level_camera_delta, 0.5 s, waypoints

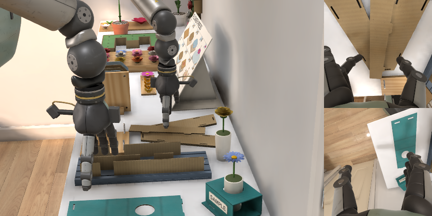R -155 545 1003, 0 100 0, 15 0 99, 126, tips 0 -75 145, 23 74 147, 0 74 147, -23 74 147. L -3 710 1623, -1 100 0, -11 0 -99, 83, tips 0 55 145, 23 -103 129, 0 -45 146, -23 -98 133. Camera 771, -1 39 92, 100 3 0

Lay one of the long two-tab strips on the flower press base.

R500500500500500500500 L500508500500500500473t500484491i500501500m500512487r500496496
